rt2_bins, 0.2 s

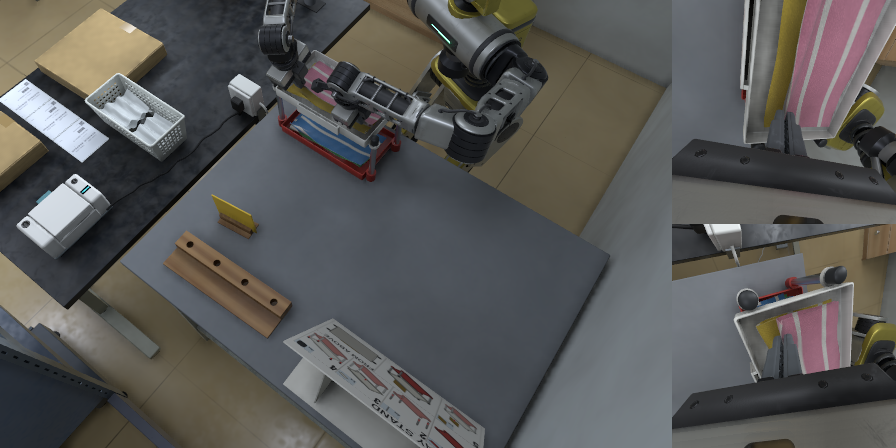R 439 -143 197, -31 -12 -94, -88 -34 33, 2. L 369 38 197, -31 -12 -94, -88 -34 33, 3. Base. Camera 851 706 1236, -23 -39 -89, -85 53 -1

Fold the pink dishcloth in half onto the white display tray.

0 133 130 125 126 131 128 255 133 130 125 127 132 129 243 128 128 128
